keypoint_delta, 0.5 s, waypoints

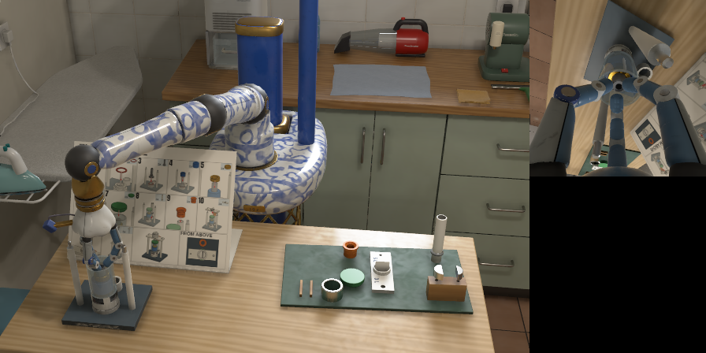R -376 959 1266, 1 100 -1, 23 0 97, 14, tips 0 -16 146, 14 7 147, -12 6 146. Base. Camera 1102, -1 51 86, 100 1 0

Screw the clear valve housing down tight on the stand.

R500488501500501490504501508t500501500i502505501m492506503 B500500500
